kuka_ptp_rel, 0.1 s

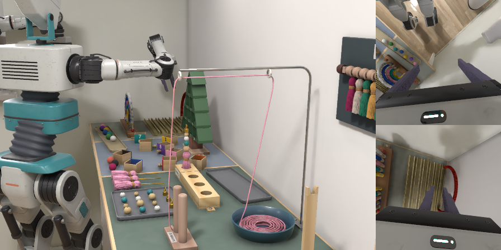R joints 86 40 -67 76 -117 90 -7, 656 -305 202, 42 -9 -90, 54 -77 33, 28. L joints 127 40 -102 100 -61 97 -121, 420 180 289, 0 0 -100, 0 100 0, 128. Torso joints 335. Base. Camera -1427 -1182 548, 91 34 -23, 35 -94 0

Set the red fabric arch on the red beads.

R: PTP_REL {A1 0.22, A2 -0.20, A3 -0.36, A4 -3.45, A5 -0.80, A6 -1.79, A7 -3.10}
